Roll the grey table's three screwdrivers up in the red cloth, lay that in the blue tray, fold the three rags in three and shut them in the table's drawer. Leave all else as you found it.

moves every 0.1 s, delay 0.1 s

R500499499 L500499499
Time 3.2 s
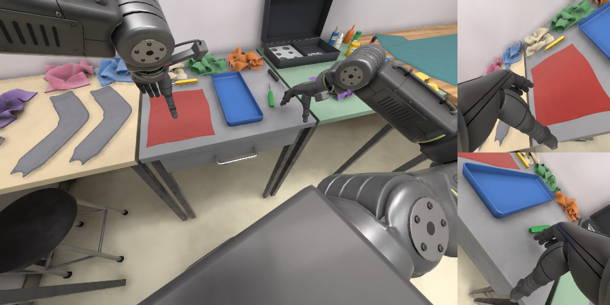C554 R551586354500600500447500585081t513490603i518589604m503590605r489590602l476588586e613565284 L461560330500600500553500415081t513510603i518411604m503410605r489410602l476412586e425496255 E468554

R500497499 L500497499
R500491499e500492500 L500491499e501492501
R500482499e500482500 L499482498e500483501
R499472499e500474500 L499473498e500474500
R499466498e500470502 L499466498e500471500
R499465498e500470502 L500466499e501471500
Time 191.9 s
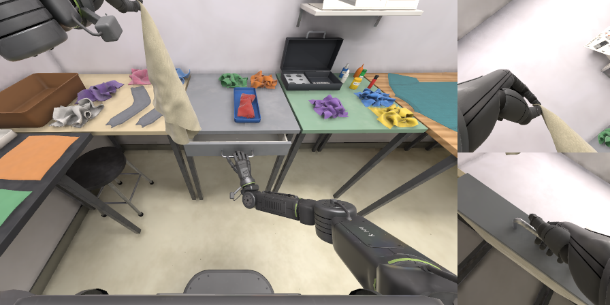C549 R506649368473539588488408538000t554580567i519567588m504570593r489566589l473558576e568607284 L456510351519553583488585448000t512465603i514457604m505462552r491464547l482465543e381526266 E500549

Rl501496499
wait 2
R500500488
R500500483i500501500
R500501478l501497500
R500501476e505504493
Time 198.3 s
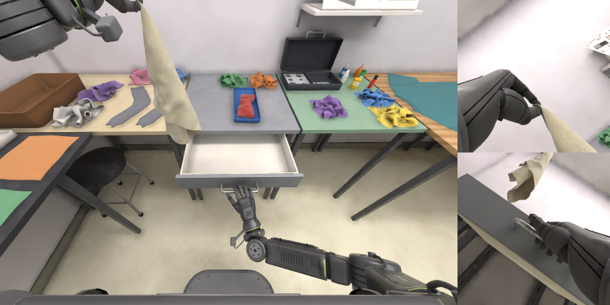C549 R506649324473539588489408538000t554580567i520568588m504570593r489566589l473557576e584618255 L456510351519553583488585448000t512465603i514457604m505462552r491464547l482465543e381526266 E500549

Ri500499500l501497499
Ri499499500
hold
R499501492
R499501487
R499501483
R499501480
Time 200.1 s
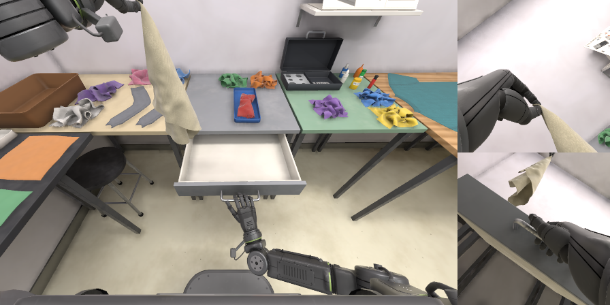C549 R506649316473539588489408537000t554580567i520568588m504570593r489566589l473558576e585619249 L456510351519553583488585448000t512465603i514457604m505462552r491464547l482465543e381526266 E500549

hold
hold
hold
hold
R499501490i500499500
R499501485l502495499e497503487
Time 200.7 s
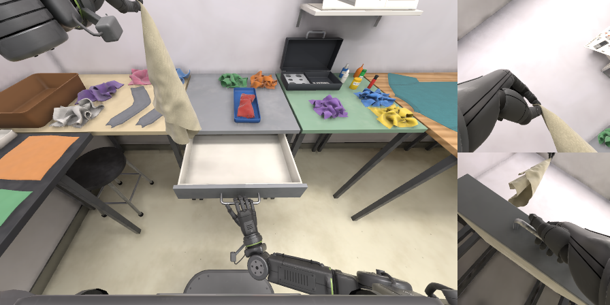C549 R506649314473539588489408537000t554580567i520568588m504570593r489566589l473558576e585619246 L456510351519553583488585448000t512465603i514457604m505462552r491464547l482465543e381526266 E500549

R499501480e497504482
R500501480e497504481
R499501483
R499501488502502500500
R499501492
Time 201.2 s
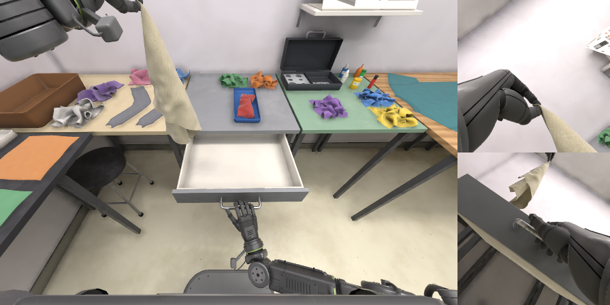C549 R506649309473539588489408538000t554580567i519567588m504570593r489566589l474558576e586620242 L456510351519553583488585448000t512465603i514457604m505462552r491464547l482465543e381526266 E500549

hold
hold
R499501489
R499501484
R499501480
R499501479l501496499e496502485
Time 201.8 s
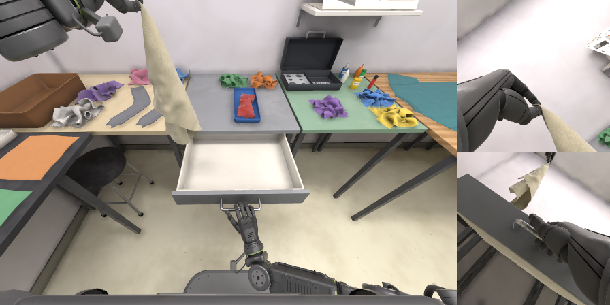C549 R506648307473539588489408537000t554580567i519567588m504570593r489566589l474558576e586620241 L456510351519553583488585448000t512465603i514457604m505462552r491464547l482465543e381526266 E500549

Re496503487
R499501486i500500499
hold
Rl502494498
hold
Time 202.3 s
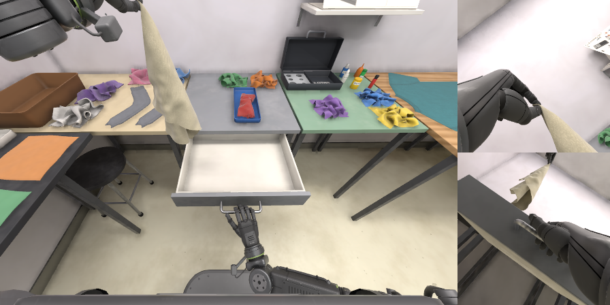C549 R506648304473540587488409539000t554580567i519569589m504570593r489566589l473559577e587620237 L456510351519553583488585448000t512465603i514457604m505462552r491464547l482465543e381526265 E500549

Ri501498499
Ri501497498l502493497
R499500492
R499500498
R499500501l502493497
R499499502
R499495502i500498499
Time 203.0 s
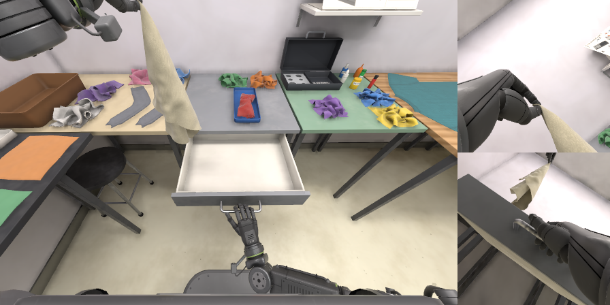C549 R506648306473540588488408538000t554580567i519567587m504570593r489566589l474557575e586620238 L456509351519553583488585449000t512465603i514457604m505462552r491464547l482465543e381526266 E500549

R499489500
R500481499l501497500
R500474498i500501500l500499500
R503468496501498500500i500501501l500500501
R506465493499495499500i500502501l500501500
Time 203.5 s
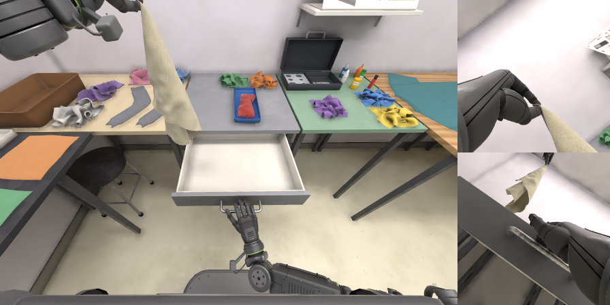C549 R506642307473538588489408537000t554580567i519566587m504570593r489566589l475552575e587620238 L456510351519553583488585448000t512465603i514457604m505462552r491464547l482465543e381526266 E500549

R510463492498492499500l499504501e531480502
R514461491498491499500l499505501
R516459489498491499500
R517459488498492499500
R514468490499494500500
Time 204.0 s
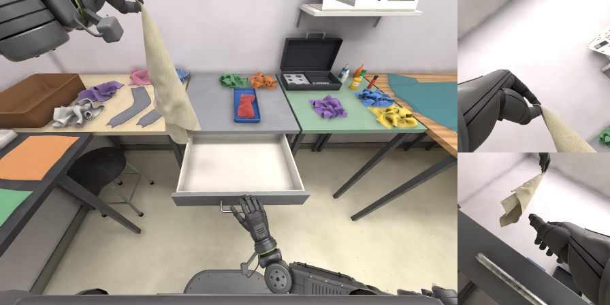C549 R510628304465542584484409539000t554580567i519567588m504570593r489566589l474557576e598612238 L456510351519553583488585448000t512465603i514457604m505462552r491464547l482465543e381526267 E500549

R508480493
hold
hold
hold
hold
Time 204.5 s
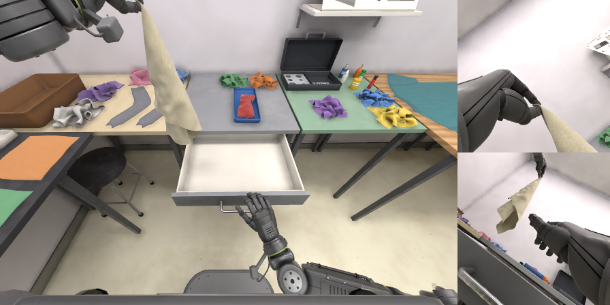C549 R513621302461542582482409538000t554580567i519567588m504570593r489566589l474557576e605607237 L456510352519553583488585448000t512465603i514457604m505462552r491464547l482465543e381526267 E500549

hold
hold
R500501500
hold
hold
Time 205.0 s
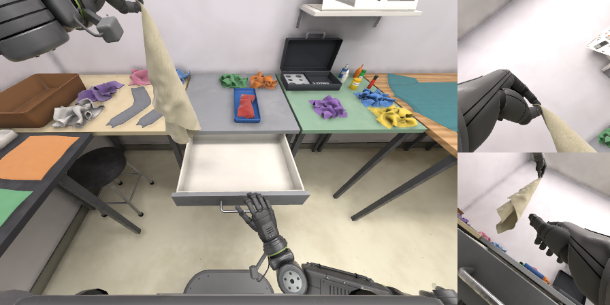C549 R513621302461542582482409538000t554580567i519567588m504570593r489566589l474557576e605607237 L456510351519553583488585448000t512465603i514457604m505462552r491464547l482465543e381526267 E500549

hold
hold
hold
Rt504495503i499502504m500498500
Rt511474517i498507513m500490496r500493498l500498500
Rt501448531i496515516m500474485r501481491l502489496
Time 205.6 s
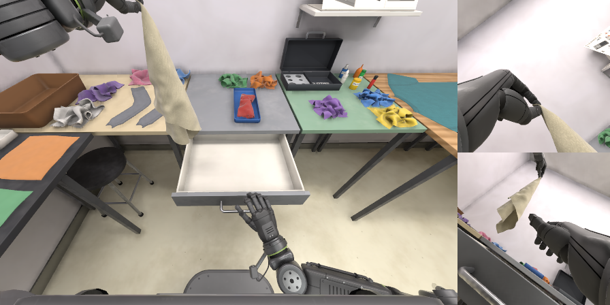C549 R513621302461542582482409538000t554580568i519568589m504570593r489566589l474557576e605607238 L456510351519553583488585448000t512465603i514457604m505462552r491464547l482465543e381526267 E500549

Rt472427535i494515512m501471476r502472478l505480487
Rt455432522i495512504m501478475r503474473l507479478
Rt460454508i497506500r502486479l508485480
Rt477476498i499503499l506495488
Rm500498497r500499494l502499494
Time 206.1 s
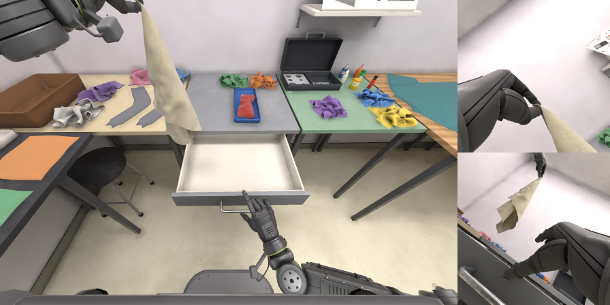C549 R513621302461542582482409538052t525499606i513588604m505538566r491534562l480534557e605607237 L456510351519553583488585448000t512465603i514457604m505462552r491464547l482465543e381526267 E500549

Rt493496499r500500496l501500496
hold
hold
L505503499497497500500
L510506499493493500500
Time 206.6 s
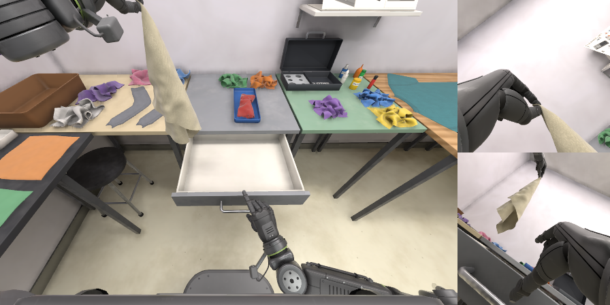C549 R513621302461542582482409538060t513489603i513586605m505536563r492534556l482533550e605607238 L456510351519553583488585448000t512465603i514457604m505462552r491464547l482465543e381526267 E500549

L515509499489490501500
L518510499487489501500
L519512500486488501500
L520513500486487501500
L520513500485486501500e533469517
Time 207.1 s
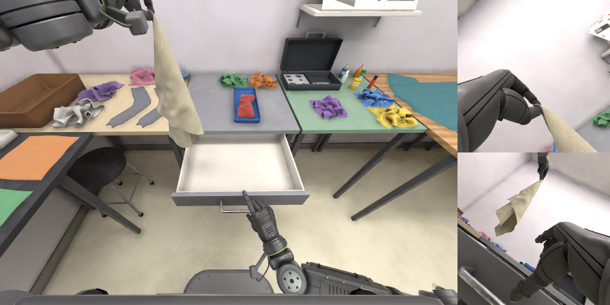C549 R513621302462542582482409538060t512489603i513586605m505536563r492534556l482533550e605607237 L461514352509564576495577436000t512465603i514457604m505462552r491464547l482465543e388519272 E500549

L520512500484486501500e537465513
L520512500484485501500e540462509
L520512501484485501500e542463507
L519513501484485499500e544464504
L519513502484485497500e545465500
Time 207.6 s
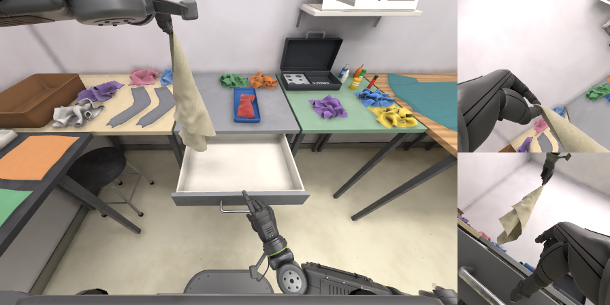C549 R513621302462542582482409538060t512489603i513586605m505536563r492534556l482533550e605607237 L468520352495579561508561421000t512465603i514457604m505462552r491464547l482465543e402506278 E500549

L518512502485485496500e545468498
L517511503485485495500e545472498
L517511503486485495500e544478500
L516511504486486495500e543482501
L515510504487487495500e541486501
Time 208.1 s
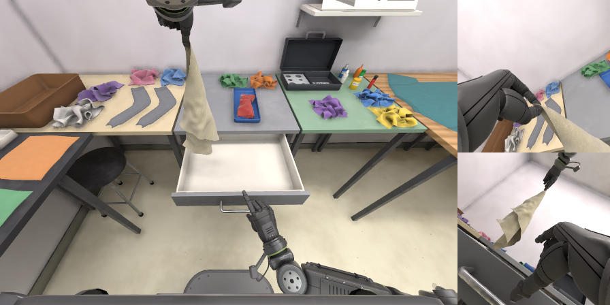C549 R513621302461542582482409538060t512489603i513586605m505536563r492534556l482533550e605607237 L476526353489591541528542414000t512464603i514457604m505462552r491464547l482465543e420494278 E500549

L514509504488487496500e540489501
L513509504488488496500e538492502
L511508503489489496500e535495502
L508505502e524497501
hold
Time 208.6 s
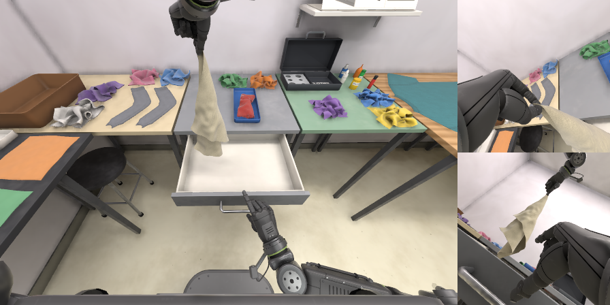C549 R513621302461542582482409538060t512489603i513586605m505536563r492534556l482533550e605607237 L481530354489597522546524415000t513464602i514457604m505462552r491464547l482465543e436489279 E500549

hold
hold
hold
hold
hold
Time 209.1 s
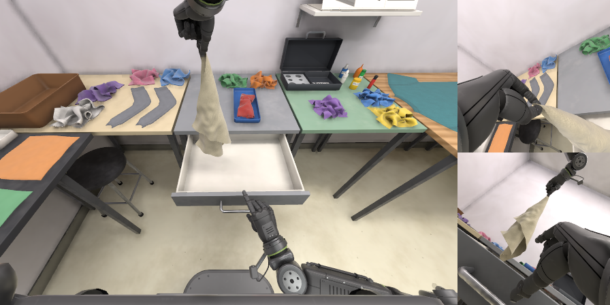C549 R513621302461542582482409538060t512489603i513586605m505536563r492534556l482533550e605607237 L483531355490598518549521415000t513464602i514457604m505462552r491464547l482465543e439489279 E500549

hold
hold
hold
hold
hold
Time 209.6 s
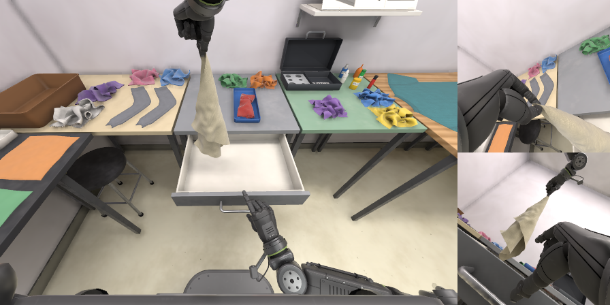C549 R513621302461542582482409538060t512489603i513586605m505536563r492534556l482533550e605607237 L483531355490598518549521415000t513464602i514457604m505462552r491464547l482465543e439489279 E500549

hold
hold
hold
hold
hold
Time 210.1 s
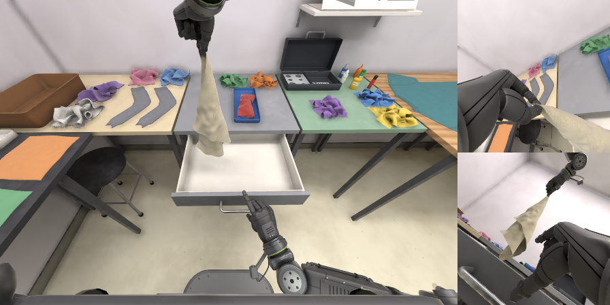C549 R513621302461542582482409538060t512489603i513586605m505536563r492534556l482533550e605607237 L483531355490598518549521415000t513464602i514457604m505462552r491464547l482465543e439489279 E500549

hold
hold
hold
hold
hold
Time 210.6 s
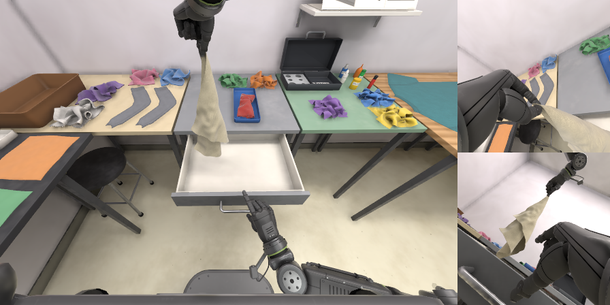C549 R513621302461542582482409538060t512489603i513586605m505536563r492534556l482533550e605607237 L483531355490598518549521415000t513464602i514457604m505462552r491464547l482465543e439489279 E500549

hold
hold
hold
hold
hold
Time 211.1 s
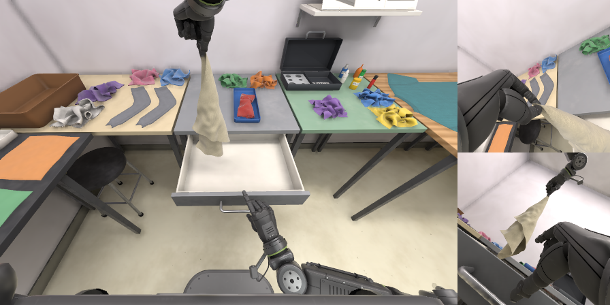C549 R513621302461542582482409538060t512489603i513586605m505536563r492534556l482533550e605607237 L483531355490598518549521415000t513464602i514457604m505462552r491464547l482465543e439489279 E500549

hold
hold
hold
hold
hold
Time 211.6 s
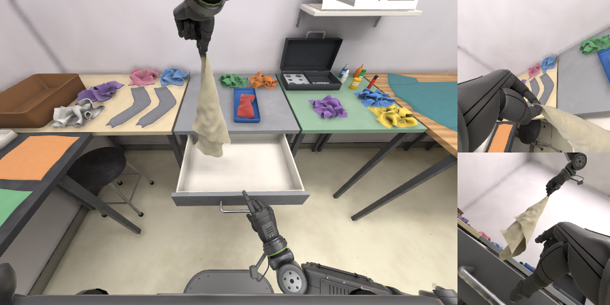C549 R513621302461542582482409538060t512489603i513586605m505536563r492534556l482533550e605607237 L483531355490598518549521415000t513464602i514457604m505462552r491464547l482465543e439489279 E500549

hold
hold
hold
hold
hold
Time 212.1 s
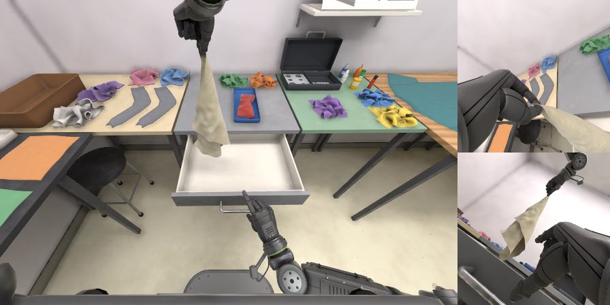C549 R513621302461542582482409538060t512489603i513586605m505536563r492534556l482533550e605607237 L483531355490598518549521415000t513464602i514457604m505462552r491464547l482465543e439489279 E500549

hold
hold
hold
hold
hold
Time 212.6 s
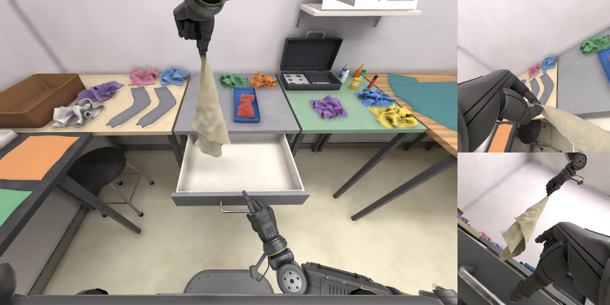C549 R513621302461542582482409538060t512489603i513586605m505536563r492534556l482533550e605607237 L483531355490598518549521415000t513464602i514457604m505462552r491464547l482465543e439489279 E500549

hold
hold
hold
hold
hold
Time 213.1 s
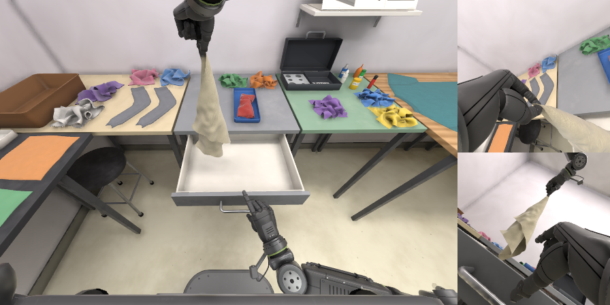C549 R513621302461542582482409538060t512489603i513586605m505536563r492534556l482533550e605607237 L483531355490598518549521415000t513464602i514457604m505462552r491464547l482465543e439489279 E500549

hold
hold
hold
hold
hold
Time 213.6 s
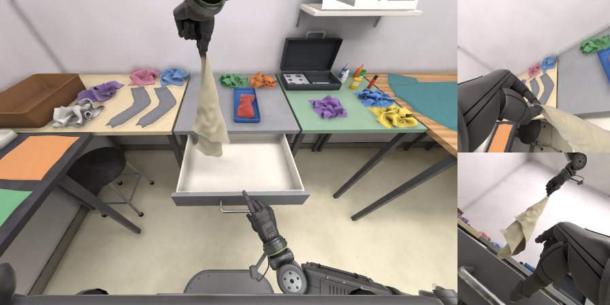C549 R513621302461542582482409538060t512489603i513586605m505536563r492534556l482533550e605607237 L483531355490598518549521415000t513464602i514457604m505462552r491464547l482465543e439489279 E500549

hold
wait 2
R504495502497498502500t500501500i500502499 L499499497501505500500
R509491505494497504500t500503501i500501500 L499499496502511500500
R513487507491496506500 L499498494503516500500
R514486508490495507500t500503501i499500500 L500498494504518500500
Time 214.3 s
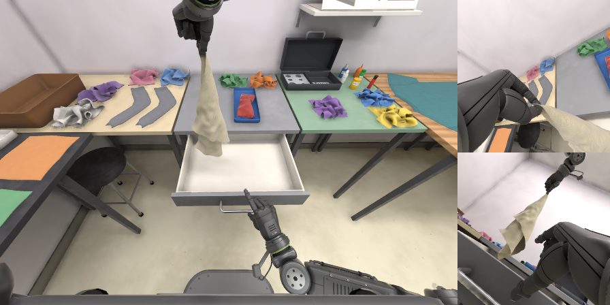C549 R514620303459544579484411542058t512491603i513586605m505536563r492534556l482533550e606605238 L483531354491597520543522413000t513464602i514457604m505462552r491464547l482465543e437489278 E500549

R515485509490495507500i500499500 L500498493504519499500
R515485510490495508500t500503501i500498501 L500498494504520499500
R515484511489495508500t500508502i500494502m500500499r500500499 L500498493504521499500e472504493
R515484511488495508500t500503500i500497500 L499497493505521499500
R515484512488494508500t500508502i500491502 L499497493505522500500
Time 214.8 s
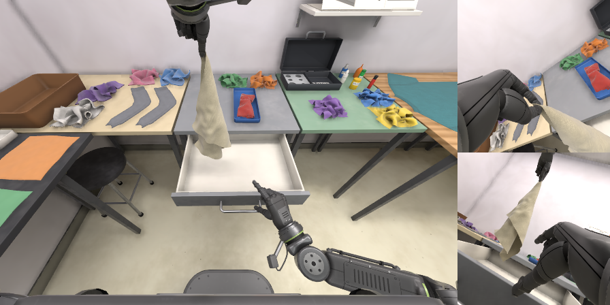C549 R520614306448551569490416554051t512496605i512583606m505536562r492534555l482533550e614596240 L483530352498596527518527406000t512464602i514457604m505462552r491464547l482465543e426489276 E500549

R515485512488494509500t500498499i500501499 L499498493505522499500
R514486513488494509500t500503501i500496501 L500498493505523500500
R514487513487495509500t501517501i501484501m500500498r500500498l500500498 L500498493505524499500
R513487514487495509500t500500499i500500499m500500501r500500501l500500501 L500497493505524499500e470515497
R513487515487494509500i500503498m500500501r500500501l500500501 L500498493505525499500e471516497
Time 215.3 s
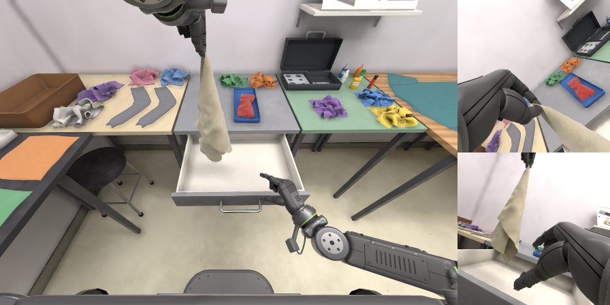C549 R526609311437555555494426567035t513506607i513571607m505536561r492534554l482533549e621584243 L484529350507594533488534407000t512464602i514457604m505462552r491464547l482465543e414493273 E500549

R511488515487494510500t500491498i500508498 L500498493505525499500
R511490516486494510500t500499499i500501499 L500498493505525500500
R509491516486494510500i500498500 L500498493505525499500t502491497
R507492517486494510500t500503500i500497500 L500497493505525499500
R506494517486494510500t500502500 L500498493505525497500
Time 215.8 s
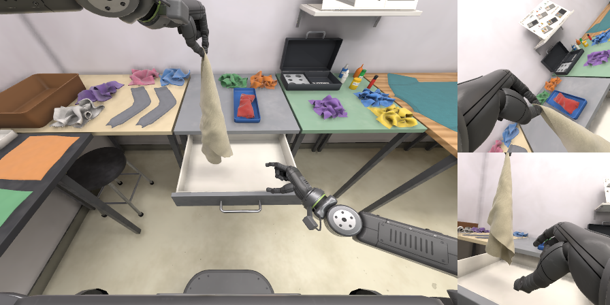C549 R530605318425554538497440580042t513502605i513576605m505536562r492534556l482533550e624575245 L485529348520592535457540419000t512464602i514457604m505462552r491464547l482465543e403501273 E500549

R504495517486494510500t500511500i500487500m500500499r500500498l500500499 L500498494504525495500i502510496
R504495518487494509500t500500499i500498500m501500500r500500499l500500499 L500498494503525494500
R503495518487493509500t500502500i500499500r499500500l501500500 L501498494503525493500
R503496518487493509500t500499500i500504500r500500501l500500501 L501497494503525493500t502490496i501510495
R504497518487494510500t500502500i500501500 L501498495503525493500
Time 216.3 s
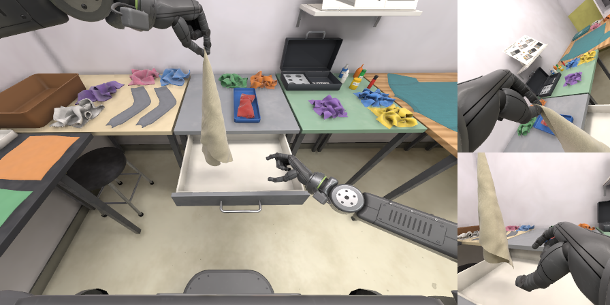C549 R531603324415549520496456590036t513505605i513571605m506536562r491534555l482533550e624575247 L486528345537588529435547440000t512464603i515457604m505462552r491464547l482465543e394513276 E500549

R504497518487495510500t500504500i500495500m499500500l500501500 L501498495503525493500
R504497518487495509500t500514499i501484498m499500498r500500498l500500498 L501498495503524494500
R503497518487494509500t500502500i500498500m499500500r499500500l501500500e488523509 L501498495503524494500e502530518
R503497518487494509500r500500501 L502498495503523494500
R502498518488494509500t500496500m500500501r500500501l500500501 L502498495503523494500
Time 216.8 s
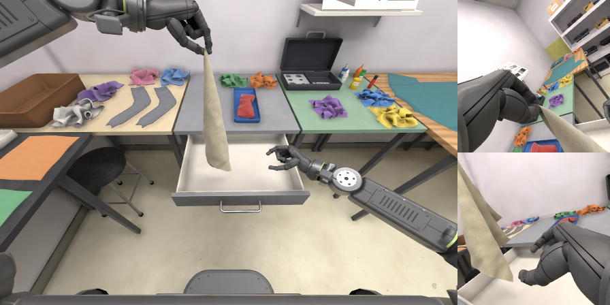C549 R532601332408540504493473596024t513514604i513563605m505536561r491534555l482533550e620584248 L487527343552583517424555467000t511464603i515457604m505462552r491464547l482465543e392527283 E500549

R502498518488495509500t500499500i500502500 L503498495503522494500i501510496
R501498518489495508500 L503498495502522494500e514529522
R501498517489495508500t500501500 L503498495502521494500e517530523
R501499517489495507500t500506500i500495500r500500499l500500499 L503499495502521494500e520529523
R501500516489495507500t500502500i500498500r500500499l501500500 L502499496502520494500e522526522
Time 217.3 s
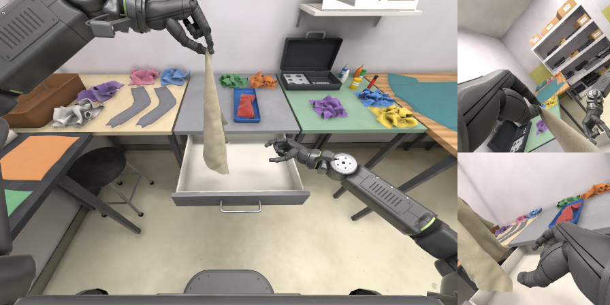C549 R533601339404528491487488598028t513511605i513568605m505536562r492534556l482533550e615591254 L488526341562578502422562492000t510464603i514458604m505462552r491464547l482465543e396537291 E500549

R500500516490496507500t500507499i500493499l501500499 L502499496502519495500e524522521
R500499515491496507500t500499500i500501500r500500501l501500500 L502498496502517495500e524519519
R500500510 L502499497501512497500e518513513
hold
hold
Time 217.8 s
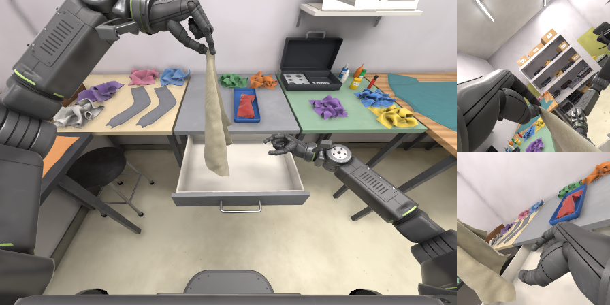C549 R533601344403517483482499598024t513514604i513565605m505536562r492534556l483533550e610594260 L490526339566574489427567512000t510464603i514458604m505462552r491464547l482465543e405546298 E500549

R499499499500500500500
hold
hold
hold
hold
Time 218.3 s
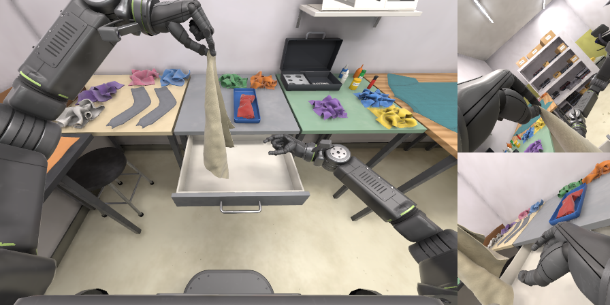C549 R533601345403517482482500598025t513513605i513566605m505536562r492534556l483533550e609594261 L490527339566574488427567513000t510464603i514458604m505462552r491464547l482465543e406547299 E500549

hold
hold
hold
hold
hold
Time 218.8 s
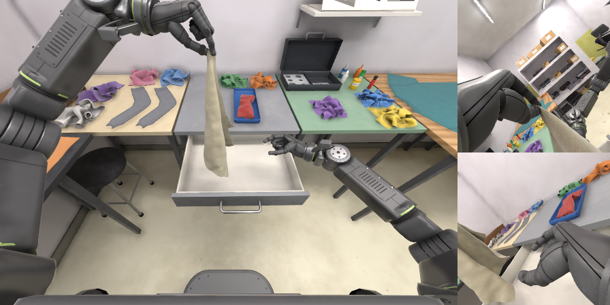C549 R533601345403517483482500598025t513513605i513566605m505536562r492534556l483533550e610594261 L490527339566574488427567513000t510464603i514458604m505462552r491464547l482465543e406547299 E500549

hold
hold
hold
hold
hold
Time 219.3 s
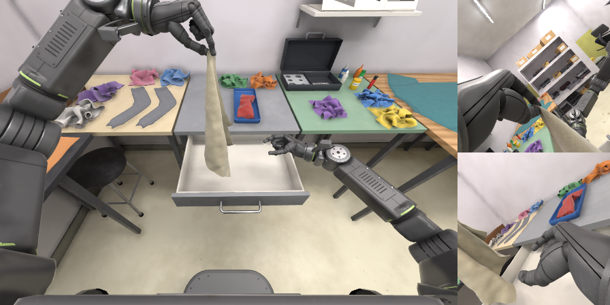C549 R533601345403517483482500598025t513513605i513566605m505536562r492534556l483533550e610594261 L490527339566574488427567513000t510464603i514458604m505462552r491464547l482465543e406547299 E500549

hold
hold
hold
hold
hold
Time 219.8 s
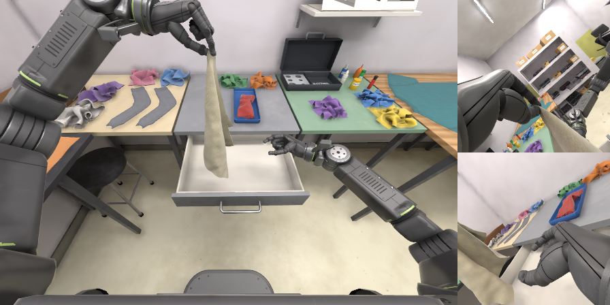C549 R533601345403517483482500598025t513513605i513566605m505536562r492534556l483533550e610594261 L490527339566574488427567513000t510464603i514458604m505462552r491464547l482465543e406547299 E500549

hold
hold
hold
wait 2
R489499500
R478498500500501499500
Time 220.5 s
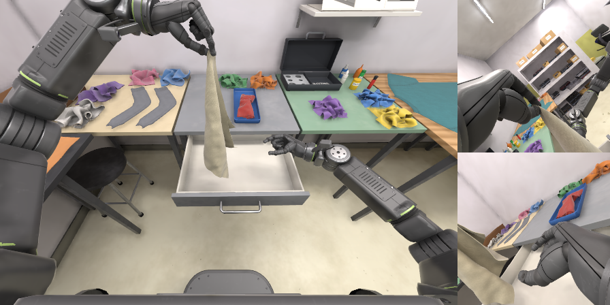C549 R533601345403517483482500598025t513513605i513566605m505536562r492534556l483533550e610594261 L490527339566574488427567513000t510464603i514458604m505462552r491464547l482465543e406547299 E500549

R468497501500502499500
R465497501500503498500
R465497501500503498500
R466498501501503498500
R468498500
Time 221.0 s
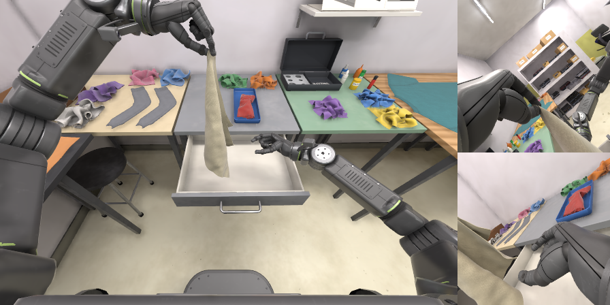C549 R521601345403519485485500599025t513513605i513566605m505536562r492534556l483533550e607594265 L490527339566574488427567513000t510464603i514458604m505462552r491464547l482465543e406547299 E500549

R471498500501502499500i500499500
R474499499500502499500
R476499499500501499500t500501500e497491518
R478500498
R481500498i500499500
